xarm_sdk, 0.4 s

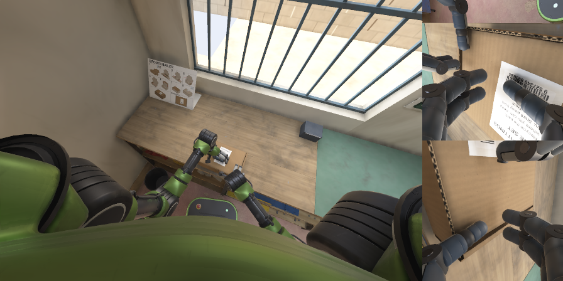R 343 -112 104, 69 -22 -69, 66 -20 72, 17, tips 0 -15 144, 12 19 146, -12 19 147. L 393 -33 112, -20 -66 -72, 22 69 -69, 19, tips 0 21 146, 12 -15 147, -12 -15 146. Base. Camera 90 9 925, 47 6 -88, 12 -99 0
right.set_servo_cartesian([343.2, -112.1, 104.5, 133.8, 0.5, 72.9])
right.set_gripper_position(113)
right.move_thumb(0.0, -14.7, 143.9)
right.move_index(11.5, 19.5, 146.4)
right.move_middle(-11.5, 18.7, 146.5)
left.set_servo_cartesian([392.7, -33.1, 111.6, -136.1, 0.4, 162.9])
left.set_gripper_position(127)
left.move_thumb(0.0, 21.0, 146.3)
left.move_index(11.5, -14.8, 147.1)
left.move_middle(-11.5, -15.1, 146.2)
base.move(0.0, 0.0, 0.0)

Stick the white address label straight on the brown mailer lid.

right.set_servo_cartesian([344.4, -112.2, 100.4, 133.9, 0.5, 72.9])
right.set_gripper_position(240)
right.move_thumb(0.0, -34.1, 148.0)
right.move_index(11.5, 19.6, 146.7)
right.move_middle(-11.5, 18.8, 146.5)
left.set_servo_cartesian([447.6, -57.5, 103.6, -135.5, -0.3, 162.9])
left.set_gripper_position(238)
left.move_thumb(0.0, 37.1, 150.0)
left.move_index(11.5, -14.7, 147.1)
left.move_middle(-11.5, -15.2, 146.2)
base.move(0.1, -0.1, 0.0)
